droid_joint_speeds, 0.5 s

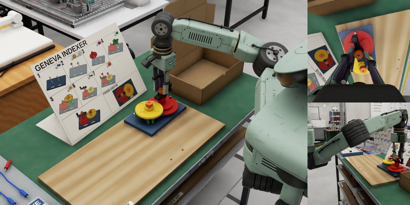R joints 64 116 -78 91 117 -100 130, 713 -110 124, 0 0 -100, -99 14 0, 24. Torso joints 552. Base. Camera -90 769 926, 56 -58 -59, -72 -69 0

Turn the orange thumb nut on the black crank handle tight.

[0.00, -0.01, 0.01, 0.00, 0.00, 0.00, 0.61, 0.68, 0.000, 0.000, 0.000, 0.000]
